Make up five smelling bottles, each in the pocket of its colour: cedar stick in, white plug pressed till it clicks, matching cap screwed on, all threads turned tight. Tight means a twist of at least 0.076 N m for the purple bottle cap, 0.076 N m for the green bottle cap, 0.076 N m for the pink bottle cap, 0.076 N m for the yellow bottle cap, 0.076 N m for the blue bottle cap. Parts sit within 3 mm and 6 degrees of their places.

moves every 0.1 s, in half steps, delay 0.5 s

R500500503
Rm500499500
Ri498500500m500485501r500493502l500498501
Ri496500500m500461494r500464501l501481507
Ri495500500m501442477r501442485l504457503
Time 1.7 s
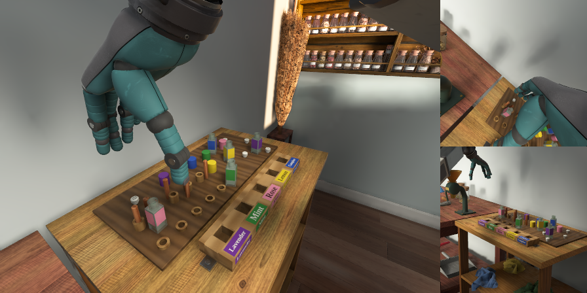C527 R479526298499600500416499553093t515490622i521603619m504605623r487605619l472601598e528486287

Rm502448466r503438464l509439482
Rm502469470r504460461l509451468
Ri499500500m501489483r503483471
Rm501497493r501496487l503492484
Rl502498494
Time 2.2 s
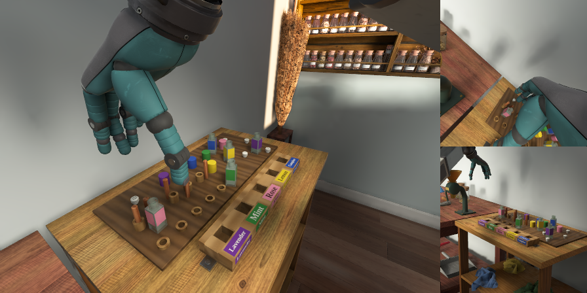C527 R479526298499600500416499553080t515490622i518603619m504567618r487571621l473582605e528486287

Rr500500498
Rr500500498l501500498
Re500498500
hold
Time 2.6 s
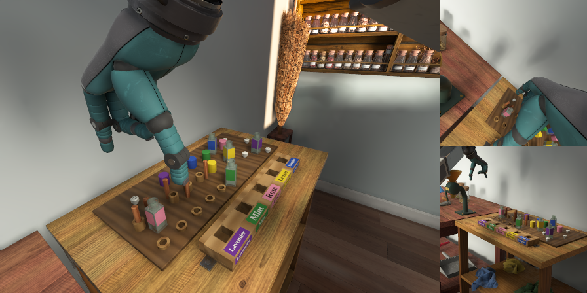C527 R479526298499600500416499553065t515490622i516603619m506537589r491532582l480534575e528486287

R500502503e501498502
Re501498502
Re502496499
Re502498499
R501502502e502498499
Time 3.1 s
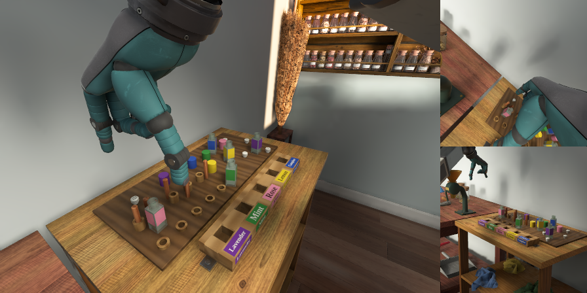C527 R479526298499600500415499553065t515490622i516603619m506536587r491532578l481532571e528485287

Re503494498
Re503494500
Re502496499
Re500496500
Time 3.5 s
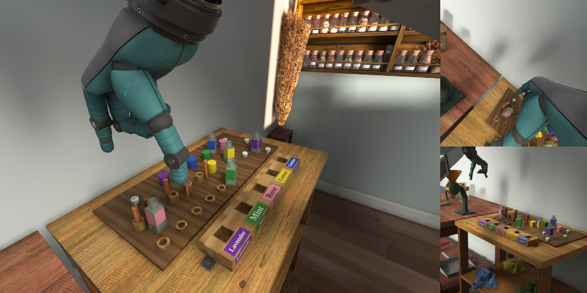C527 R479526298499600500416499553065t515490622i516603619m506536587r491532578l481532571e528485287

Re502494499
Re500494500
Re500494500
Re500494500
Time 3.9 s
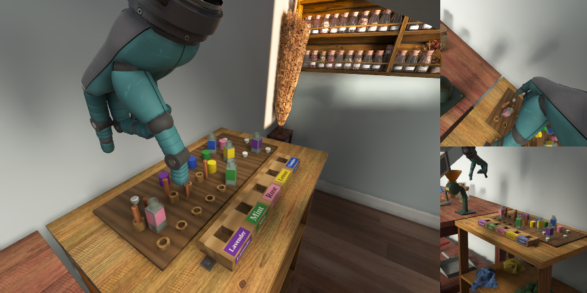C527 R479526298499600500415499553065t515490622i516603619m506536587r491532578l481532571e529484287

Re500492500
Re500492500
R500498503e500492500
Re500494500
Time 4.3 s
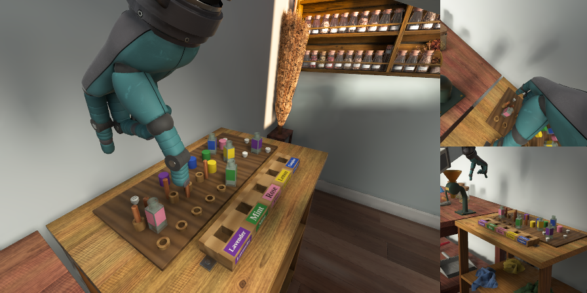C527 R479526298499600500415499553065t515490622i516603619m506536587r491532578l481532571e529482287

Re500494500
hold
Re500496500
hold
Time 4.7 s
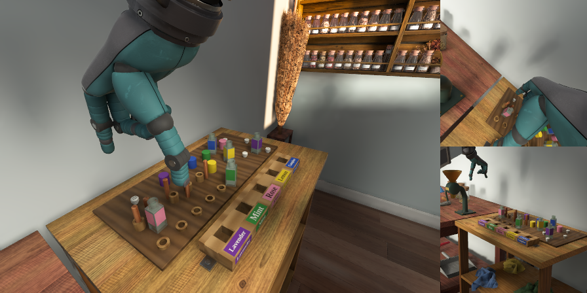C527 R479526298499600500415499553065t515490622i516603619m506536587r491532578l481532571e529481287

R500496503
hold
hold
hold
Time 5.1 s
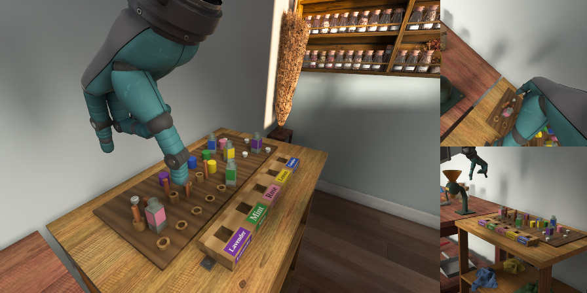C527 R479526298499600500415499553065t515490622i516603619m506536587r491532578l481532571e530480287

R494518519500494500500t500502500i500498501
R488536538500486500500t500506500i500495502
R481550553500480500500t500509500i500492502
R477560561498478501500t500511500i499491502
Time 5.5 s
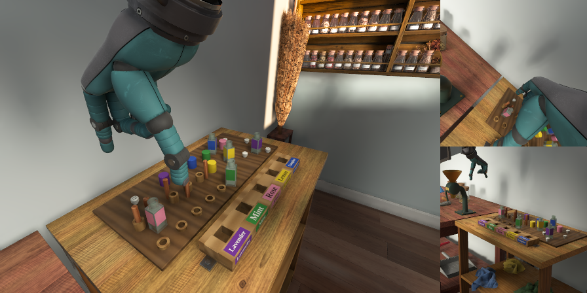C527 R479526298499600500415499553065t515490622i516603619m506536587r491532578l481532571e530479287

R475566565498476501500t500511500i499490502
R475564565500474500500t500511500i500494501
R475564565500474500500t500511500i500494501
R475564565498476501500t500509500i500493501
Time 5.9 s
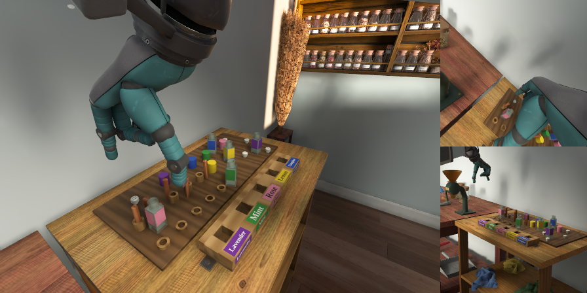C527 R477531303499600501412499547059t515494622i516600620m506536587r491532578l481532571e529483291

R478566562498476501500t500506500i500491501
R481566556500478500500t500504500i500490501
R485558541501482502500t500504500i500492500
R492548526501486502500t500504500
